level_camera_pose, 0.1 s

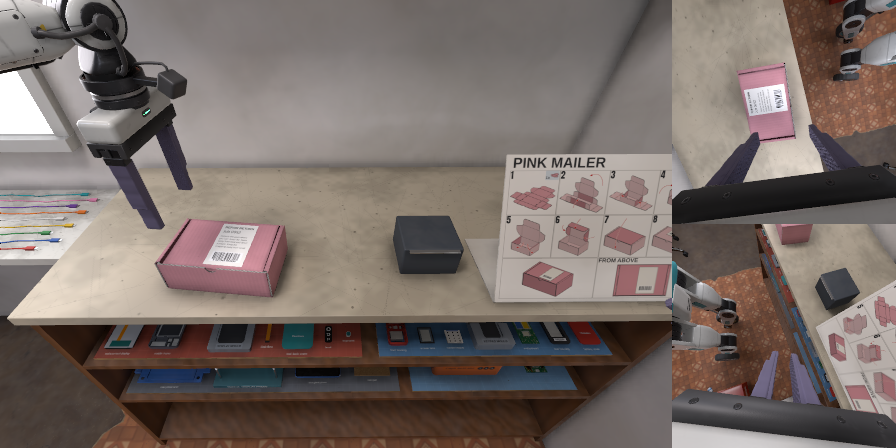R 388 307 204, -37 91 19, 46 0 89, 22. L -274 315 430, 1 100 4, -11 4 -99, 90. Base. Camera 527, 0 65 76, 100 0 0
R597577301463591519546500589022 L431579358501600504489504401090 B500500500

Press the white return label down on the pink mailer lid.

done
